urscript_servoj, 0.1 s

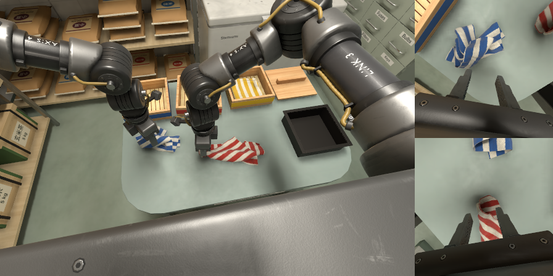R joints 90 4 -119 105 -62 -8 110, 421 -55 74, 0 0 -100, 98 -18 0, 46. L joints 98 13 -122 107 -59 -1 125, 465 124 121, -1 0 -100, -84 -55 0, 47. Torso joints 805. Camera 115 -11 684, 48 -9 -87, -18 -98 0
servoj([1.5651, 0.0634, -2.0831, 1.8326, -1.0746, -0.1327, 1.9168]) # right
rq_move(148) # right
servoj([1.7119, 0.2353, -2.1296, 1.8741, -1.0301, -0.0129, 2.1758]) # left
rq_move(145) # left
set_torso([0.805])

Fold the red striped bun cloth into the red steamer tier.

servoj([1.5768, 0.1130, -2.0799, 1.8574, -1.0789, -0.1320, 1.9385]) # right
servoj([1.6921, 0.1798, -2.1130, 1.8688, -1.0386, -0.0348, 2.2160]) # left
rq_move(147) # left
